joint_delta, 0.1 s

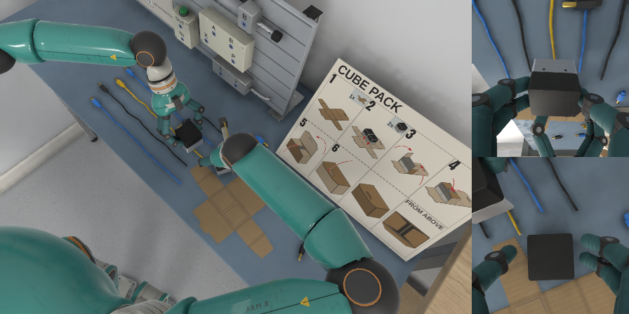R joints 133 86 -105 124 91 -50 112, 507 -183 49, 29 28 -92, 69 -73 0, 72, tips 0 -48 146, 12 42 144, -12 41 144. L joints 127 39 -82 81 -61 73 39, 508 -82 91, -16 -34 -92, 89 -45 1, 45, tips 0 34 145, 12 -27 146, -12 -27 146. Torso joints 348. Camera 191 -316 798, 40 12 -91, 40 -92 5

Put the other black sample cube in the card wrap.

R481493495501474517513485t500507495i500488487m500489487 L501501501500500500500485t500483496i500514496m500512497
